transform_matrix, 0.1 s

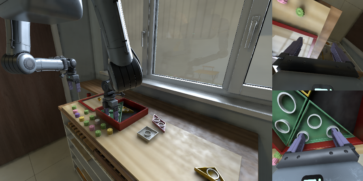R 246 -61 777, 0 0 -100, -17 -99 0, 86. L 270 360 870, 0 0 -100, 0 100 0, 94. Base. Camera -236 -567 1206, 79 51 -35, 55 -84 1
right matrix: 0.985 -0.171 0.000 0.246 -0.171 -0.985 0.000 -0.061 0.000 0.000 -1.000 0.777; gripper: 0.086
left matrix: -1.000 0.000 0.000 0.270 0.000 1.000 0.000 0.360 0.000 0.000 -1.000 0.870; gripper: 0.094
base: 0.000 0.000 0.000

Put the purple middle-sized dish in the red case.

right matrix: 0.985 -0.171 0.001 0.243 -0.171 -0.985 0.002 -0.066 0.001 -0.002 -1.000 0.802; gripper: 0.046
